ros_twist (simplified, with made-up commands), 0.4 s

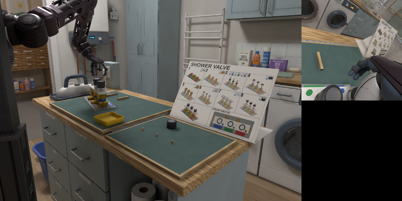R 431 -403 178, 0 0 -100, -43 -90 0, 54, tips 12 6 104, 20 72 105, 5 73 105, -9 34 54, -18 33 49. Base. Camera -848 -341 372, 93 -26 -27, -27 -96 0

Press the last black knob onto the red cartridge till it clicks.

twist: {linear: {x: -0.192, y: -0.118, z: -0.012}, angular: {x: -0.01, y: -0.01, z: 0.00}}
gripper: {position: 0.055}
thumb: {thumb_x: 0.000, thumb_y: 0.000, thumb_z: 0.000}
index: {index_x: 0.000, index_y: 0.000, index_z: 0.000}
middle: {middle_x: 0.000, middle_y: 0.000, middle_z: 0.000}
ring: {ring_x: 0.000, ring_y: 0.000, ring_z: 0.000}
little: {little_x: 0.002, little_y: 0.000, little_z: 0.002}
cmd_vel: {linear: {x: 0.000, y: 0.000}, angular: {z: 0.000}}
